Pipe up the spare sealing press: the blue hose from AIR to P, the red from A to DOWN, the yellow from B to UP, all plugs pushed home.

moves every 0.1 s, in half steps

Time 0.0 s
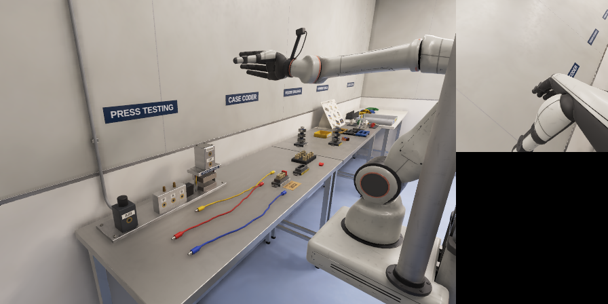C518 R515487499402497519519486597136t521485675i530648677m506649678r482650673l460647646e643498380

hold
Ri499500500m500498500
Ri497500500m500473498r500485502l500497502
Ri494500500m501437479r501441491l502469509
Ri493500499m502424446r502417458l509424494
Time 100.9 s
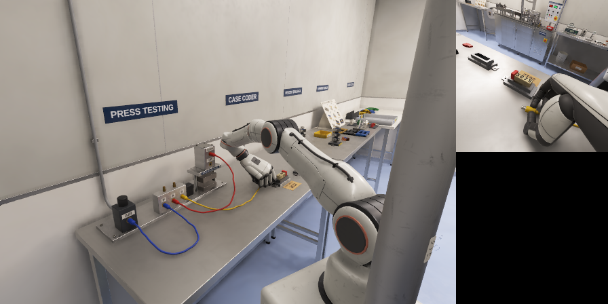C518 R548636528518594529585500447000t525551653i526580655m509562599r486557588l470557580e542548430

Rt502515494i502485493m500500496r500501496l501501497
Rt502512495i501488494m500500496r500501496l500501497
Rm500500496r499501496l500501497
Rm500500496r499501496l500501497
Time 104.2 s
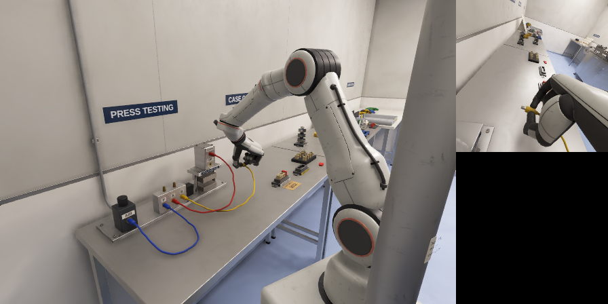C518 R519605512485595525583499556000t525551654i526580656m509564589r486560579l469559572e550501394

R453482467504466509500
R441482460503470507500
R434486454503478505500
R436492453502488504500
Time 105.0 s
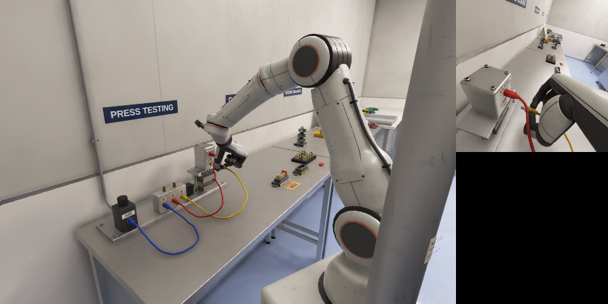C518 R497602498475594524570500571000t525551654i526579656m509564589r486560579l469559572e550496383

R498498496
hold
hold
R487500510
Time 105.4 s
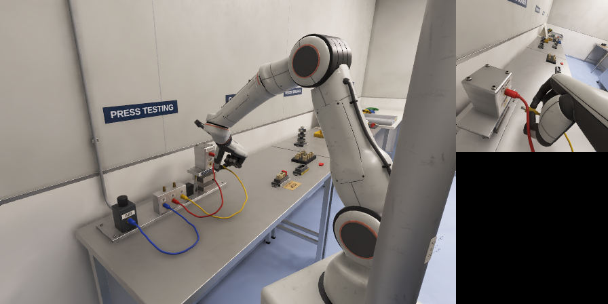C518 R496602498475594524570501571000t525551654i526579656m509564589r486560579l469559572e549496383

R473500522499500498500
R466500525
R469498524499500498500
R479498517
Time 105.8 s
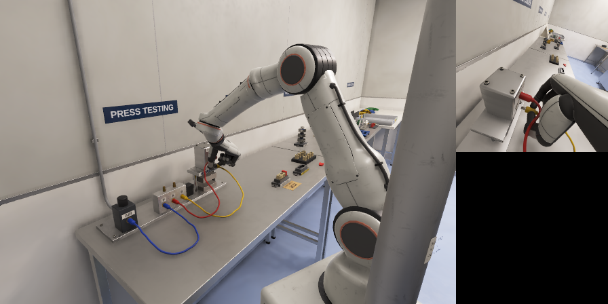C518 R489603503476594523570500572000t524551654i526579656m509564589r486560579l469559572e545500388

R487498510
R489496510
R488498508
hold
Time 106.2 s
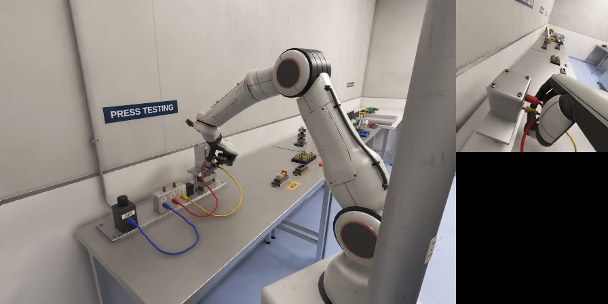C518 R487603505476594523570501572000t524551654i526580656m509564589r486560579l469559572e543502390

R496496500
hold
hold
hold
R490496503
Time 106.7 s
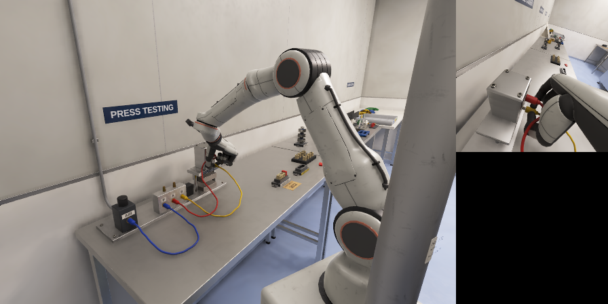C518 R487603505476594523570501572000t524551654i526580656m509564589r486560579l469559572e543502390

R482496509
R478498510
R477496509
R474496510
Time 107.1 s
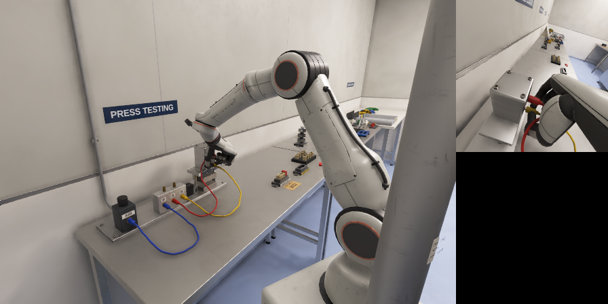C518 R486603506475594523570501571000t523552654i526580656m509564589r486560579l469559572e541503391

R472496511
hold
R479496508
hold
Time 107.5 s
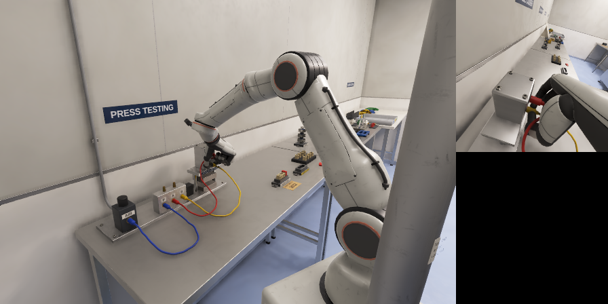C518 R485603507474594524571501571000t523552654i526580656m508564588r486560579l469559572e541503391

hold
R488496503
R497498499
R501498497
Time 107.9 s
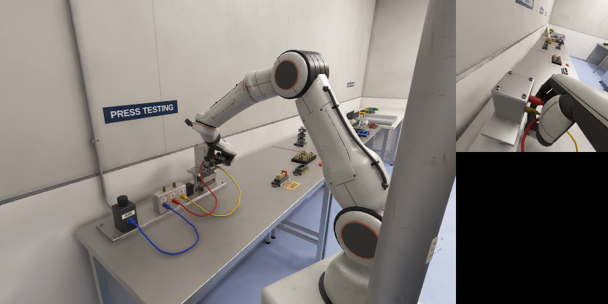C518 R485603507474593525570501572000t524552654i526580656m509564588r486560579l469559572e542502391

R504498494
hold
Rt504529483i506472482
hold
hold
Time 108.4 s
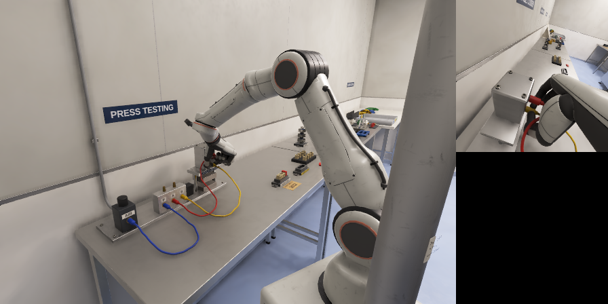C518 R485603507475594524570500572000t525552654i526580656m509564588r486560579l469559572e542502390

Rt503526485i505475484m501500502r499500501
Rt501513493i502488492m500499507r499500504l500500503
R501498497t500498499i499504498m500496512r500497512l502496507
Rt500492501i499509500m500498511r500499509l502495508
Rt500491501i499510501m500500509r500499504l501498508
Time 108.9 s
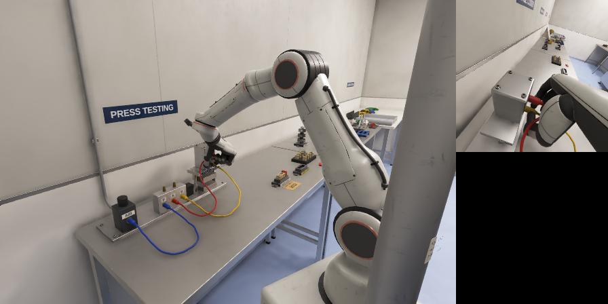C518 R486602506475594524570500572002t524549654i526584655m509561597r486558589l470556579e542502390

Rt500492501m500501507r500500503l500500505
Rt500494500i499502500m500501507r500500503l500500502
Ri500499500m500501508r500500503l500500501
Rt501498500m500501509r500499502
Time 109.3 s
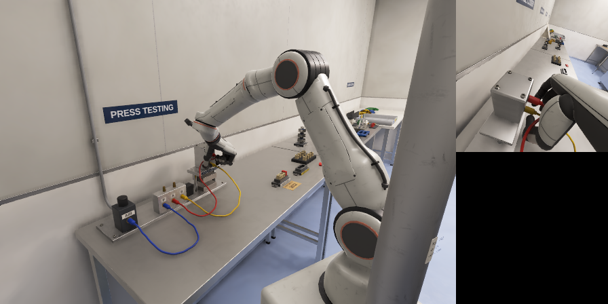C518 R486602506475594523570501572014t523541654i524591657m509562603r486558592l469555584e542502390

Rm500501508
Rt502500500r500499501
R500502500t502501501
R506502495
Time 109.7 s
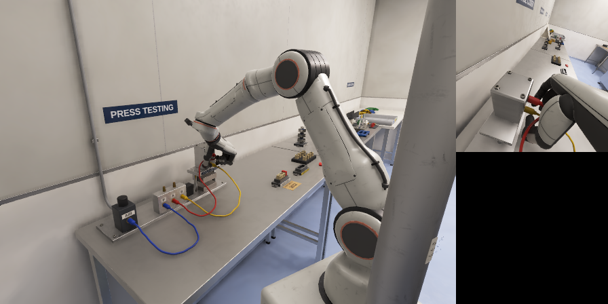C518 R486602506475594523570500572013t525542655i525590657m509562607r486557594l469555584e542502390

R515502486t501501501
R529500477m500500503
R542492471t500501500
R555480471t500502499m500499497
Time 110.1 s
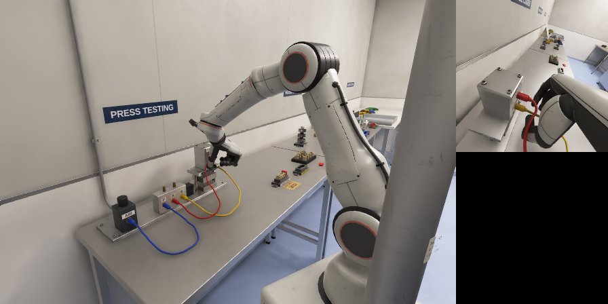C518 R492602501476594523570500572012t525542655i525590657m509562610r486557594l469555584e546499386

R567470482
R578470505m500499497
R580480533m500500497
R580488552
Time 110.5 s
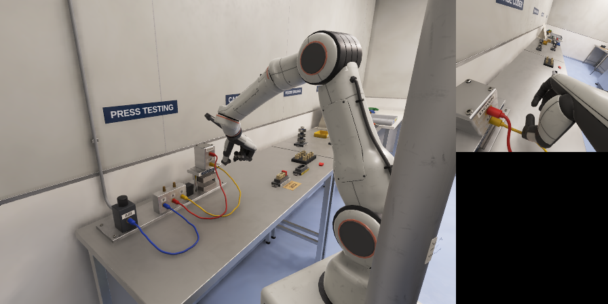C518 R508597505476594523570501572010t525544654i525590657m509561606r486557594l469555584e554495382

R579492558
R581488554
R581484539
R571476515
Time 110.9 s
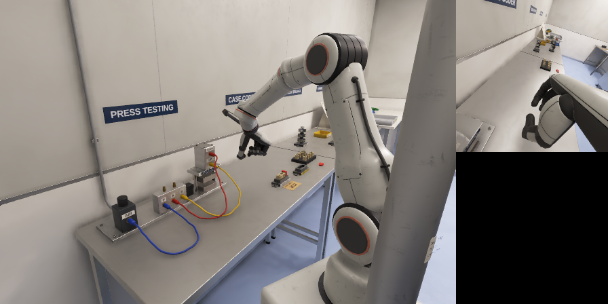C518 R524595514475594522570501572010t525544654i525590657m509562606r486557594l469555584e558495385

R559468489
R545468474
R535474472
R521482479
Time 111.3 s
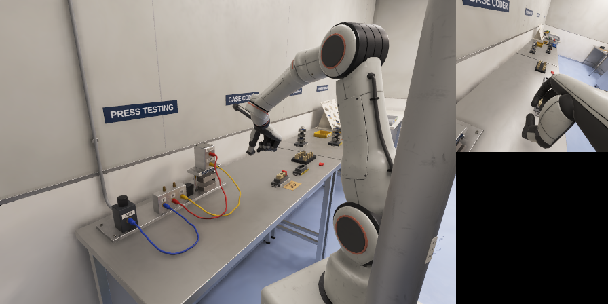C518 R535588510475594523570500572010t525544654i525590657m509562605r486557594l469556584e564492378

hold
R504498498
hold
hold
